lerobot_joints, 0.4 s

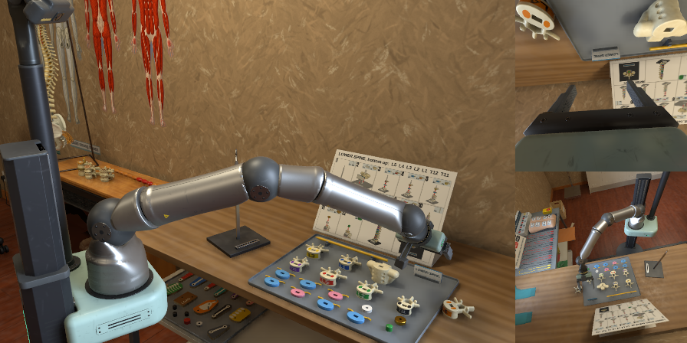R joints 43 65 22 52 32 39 -78, 778 -337 137, 72 24 -65, -31 95 0, 95. Torso joints 476. Base. Camera -198 -1058 754, 49 81 -33, 85 -52 -1
{"j1.pos": 43.3, "j2.pos": 64.9, "j3.pos": 22.0, "j4.pos": 52.4, "j5.pos": 32.5, "j6.pos": 39.3, "j7.pos": -78.0, "grip.pos": 86, "t1.pos": 476.5, "forward.pos": 0.0, "left.pos": 0.0, "turn_left.pos": 0.0}

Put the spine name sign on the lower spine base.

{"j1.pos": 36.3, "j2.pos": 74.9, "j3.pos": 21.3, "j4.pos": 35.2, "j5.pos": 31.2, "j6.pos": 43.4, "j7.pos": -74.6, "grip.pos": 86, "t1.pos": 476.6, "forward.pos": -0.1, "left.pos": 0.1, "turn_left.pos": 0.0}
